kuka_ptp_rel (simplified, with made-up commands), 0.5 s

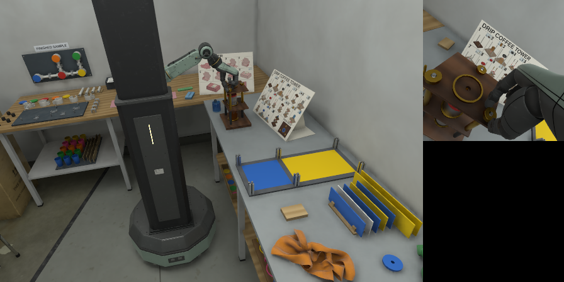R joints 93 -4 119 2 -77 -3, 87 -457 260, 1 0 -100, 1 -100 0, 6, tips 8 38 149, 31 72 151, 9 54 84, -13 50 74. Torso joints 837. Base. Camera -1389 -131 885, 83 -11 -54, -18 -98 -7

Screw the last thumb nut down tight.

GRIP(13.0)
SET_thumb({thumb_x -5.6, thumb_y -12.4, thumb_z 1.3})
SET_index({index_x 0.4, index_y 13.3, index_z 1.9})
